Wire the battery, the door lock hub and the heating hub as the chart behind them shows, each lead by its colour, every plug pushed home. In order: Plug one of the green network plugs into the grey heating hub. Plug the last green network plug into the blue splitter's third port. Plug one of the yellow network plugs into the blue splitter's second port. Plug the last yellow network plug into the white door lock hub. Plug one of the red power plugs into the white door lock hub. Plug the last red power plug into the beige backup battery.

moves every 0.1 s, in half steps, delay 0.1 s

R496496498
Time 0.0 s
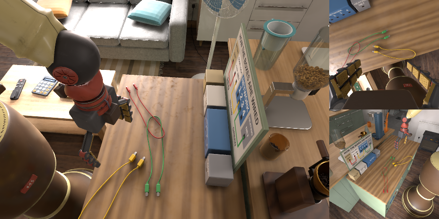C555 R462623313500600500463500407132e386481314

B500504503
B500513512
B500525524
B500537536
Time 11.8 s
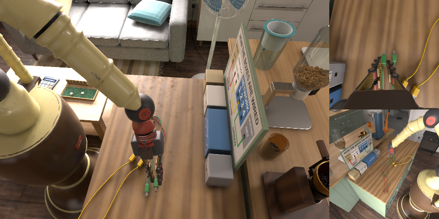C555 R488677306513589456401510491013e412535349

R467492522464456523500
R468492520465458525500
R466492519464460527500
R467494517466460528500
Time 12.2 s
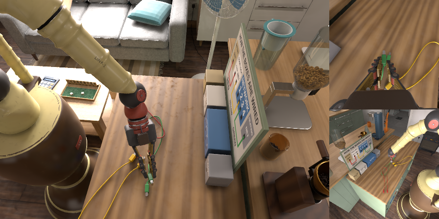C555 R482675311514578439409487462013e410536356

R474494516465462530500
R485494517464464532500
R505496516463466535500
R527498513465468536500
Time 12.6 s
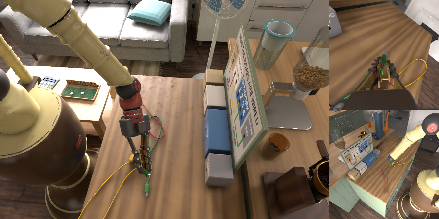C555 R479675315516564425428456447013e414540363

R547498509464470538500
R556500508464472538500
R564500507463474540500
R565500508465476541500
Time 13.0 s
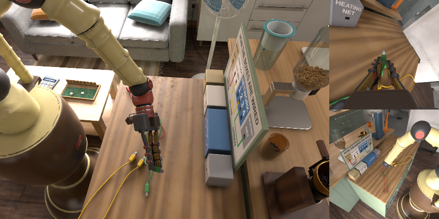C555 R491675317516548414455426450013e428551369

R565500508465478541500
R563500508464480542500
R562502506465482541500
R561506503467486535500
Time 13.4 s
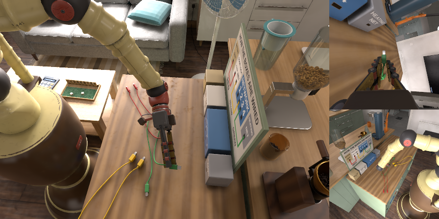C555 R504676319516530406487406468013e440564374

R557512501471490523500
R552518499473494514500
R546518498478498505500
R536518495484498501500
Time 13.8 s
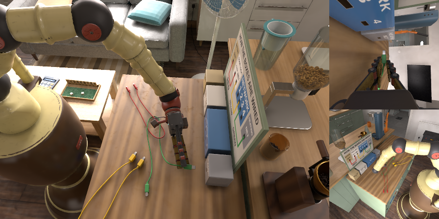C555 R516679319516514402500401486013e450580376

R524514496490498497500
R513508495495498497500
hold
R501498498498500499500
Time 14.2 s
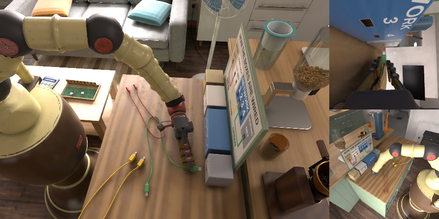C555 R520682319517509402499400491013e453587376

hold
hold
hold
hold
R497496496
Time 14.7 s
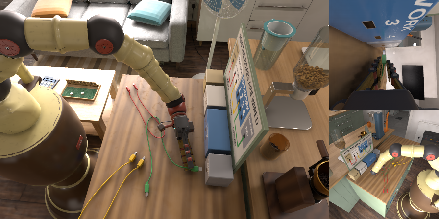C555 R520682319517508402499400492013e453587376

R496496494
hold
hold
R498496499
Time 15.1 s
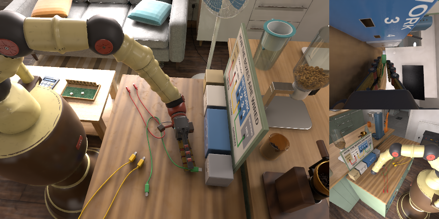C555 R520682319517508402499400492013e453587376

hold
R500496500
R504498497
R508498497
R510498498
R512496499
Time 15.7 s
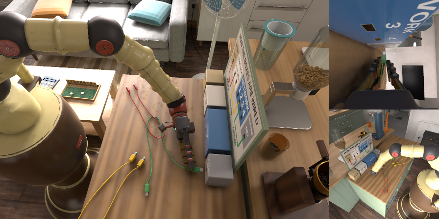C555 R522682318517508402499400492013e454588376

R510496498
R508496497
R508496497
R511496496
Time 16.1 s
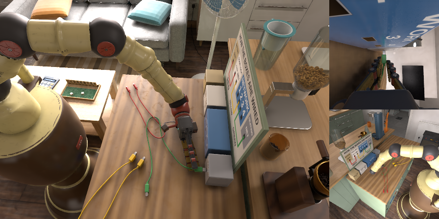C555 R524682318517508402499400492013e454589376

R511498496
R511496496
R513496495
R516496495
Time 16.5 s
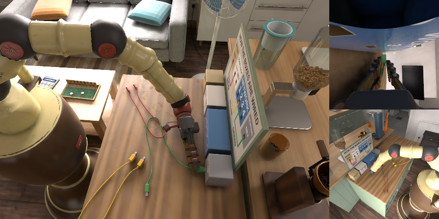C555 R526682318516508402499400492013e455591376

R516496495
R519496494
R521496494
R521496494
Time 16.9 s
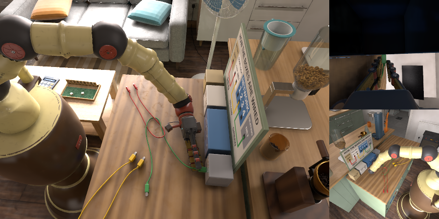C555 R527682318515507401499400492013e456592375

R499498497500498500500
R497496496501496498500
hold
R499496497
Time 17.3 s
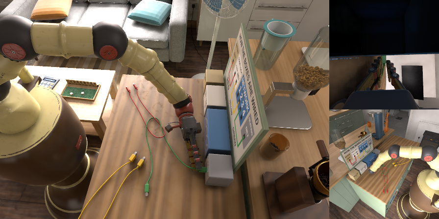C555 R527682318516507402499400493013e455591375

hold
hold
R497496496503498499500
R495496496
hold
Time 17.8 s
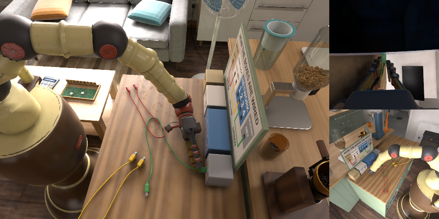C555 R527682318517508402499400492013e455590375

hold
R496496498500500500514
R496496498500500500511
hold
hold
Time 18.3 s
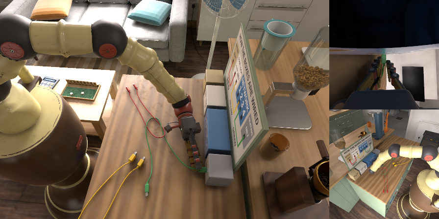C555 R527682318517508402499400492016e455590375

R496496498
hold
R497496501
R495494506
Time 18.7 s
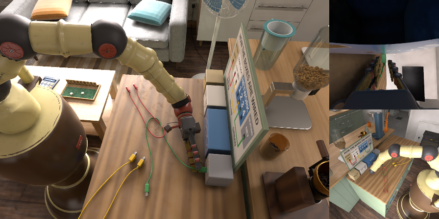C555 R527682318517508402499400492024e455590375

R486488515506500501500
R473476523515500501500
R459460524527502500500
R444448519538502499500
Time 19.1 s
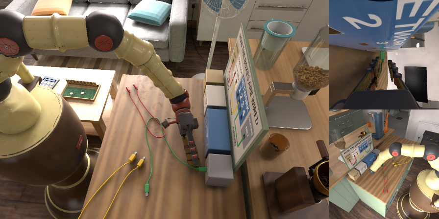C555 R522678322517517403500402482024e450580377

R437450509546506492500
R439460497547510481500
R447478485545516471504
R457492479543522463500
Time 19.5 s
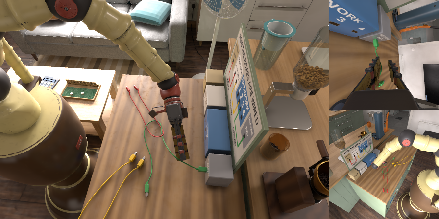C555 R511671323517545412486413453024e436556372

R460500476540526459500
R462502477538530459500
R460500478537532460500
R460500478538534463500
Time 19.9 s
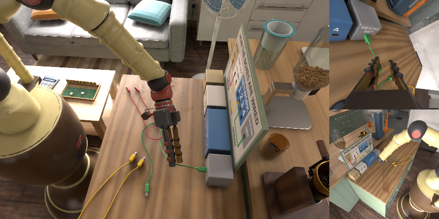C555 R503672318517562424453437438028e426546365

R460500476540534464500
R461500474539536466500
R460502473538538467503
R460502476539540470500
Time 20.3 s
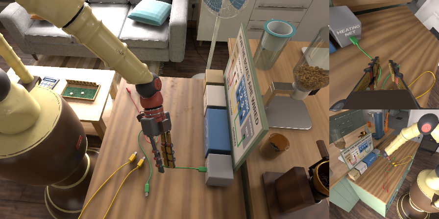C555 R496672314518577438425470441028e415539357

R460502476538542472500
R463500475537542474500
R463506475538544476497
R463510475539544479500
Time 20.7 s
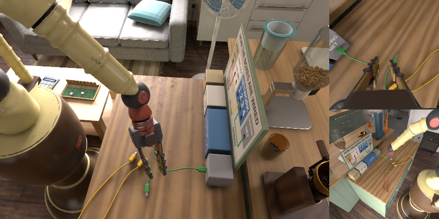C555 R488674309518588456407500462031e407534350

R465516476536544482500
R469522478531540486500
R475524483525530490500
R483520489517520493500
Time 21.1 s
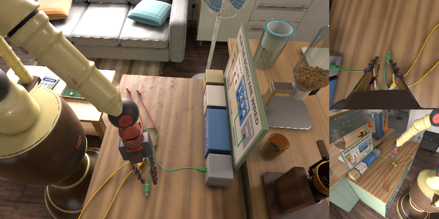C555 R482678305518594472402516491028e406532344

R491510496509512495500
R494504499
hold
hold
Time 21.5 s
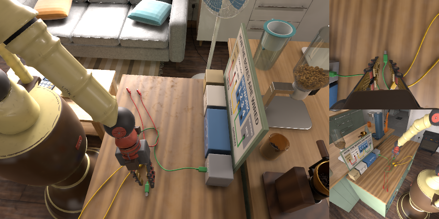C555 R481680304518595474402518497028e406532342

hold
hold
R497496501
R496496503
R498498504
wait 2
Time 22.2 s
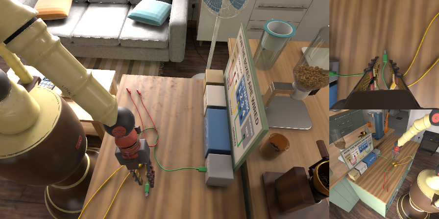C555 R481680304518595474402518497028e406532342

hold
R498498499500506500500
R498498499502512501503
R500498500502520501500
R503500499500526500500
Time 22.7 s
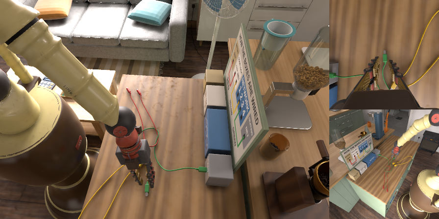C555 R481681304516595474402517502028e407533342

R501504498498524499500
R501508498498520499503
R498514499500512500496
R497520501
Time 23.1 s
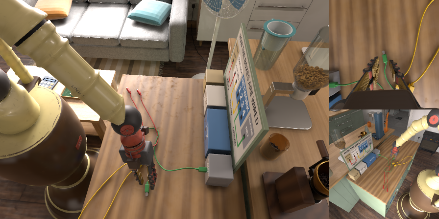C555 R481682304512595471403518518031e410536343

R498518499
R498512499500500500505
hold
R497500501
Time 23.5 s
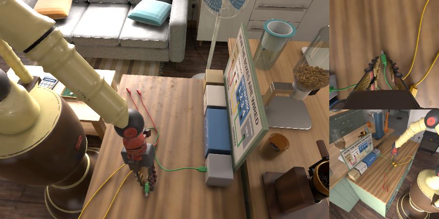C555 R481686304511595471403517519026e411538342

R497498501500500500474
hold
hold
hold
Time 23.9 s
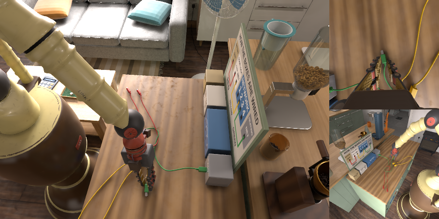C555 R481686304511595471403517519015e411538342

hold
hold
hold
hold
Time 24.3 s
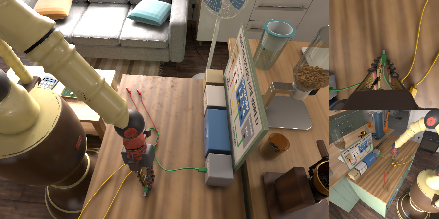C555 R481686304511595471403517519013e411538342

R500490500498496499500
R501482503496494500500
R500468509492488503500
R497460516488482505500
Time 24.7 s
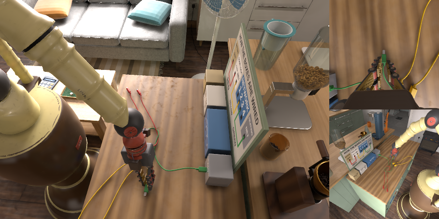C555 R482684304512595470403517516013e410536344

R494458526480474508500
R490464535474466512500
R486472542471460515500
R482480547469458518500
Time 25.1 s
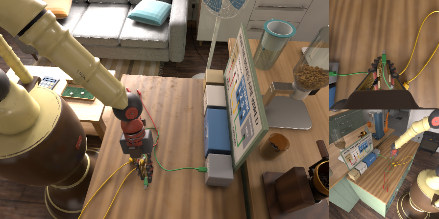C555 R481677310513590458401511493013e404534351

R478484549467458522500e500504545
R477486551464458524500e509506545
R480484550464458527500e513508546
R481486548465460530500
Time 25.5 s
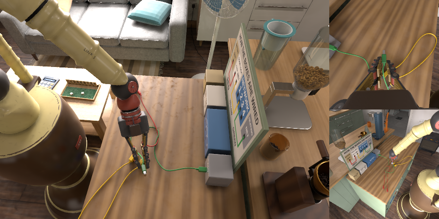C555 R477673321515580441407490464013e404534361

R486486547465464530500
R496490545464466532500
R516496544465466534500
R540500542465468536500
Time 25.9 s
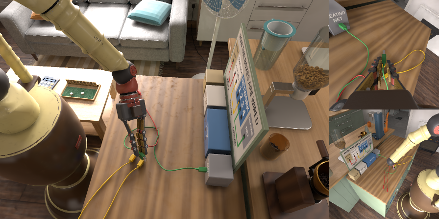C555 R475671331516566427425460447013e410538371

R558504540464470538500
R570508539464472538500
R575508539464474538500
R575508537465474541500
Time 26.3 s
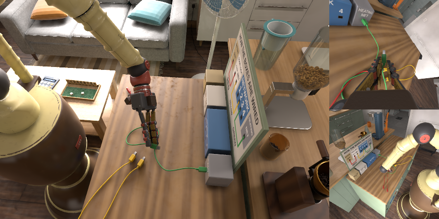C555 R488673340516551415451429449013e425551382

R577506538464476542500
R575508537464480542500
R573510533465484539500
R571512528466486532500
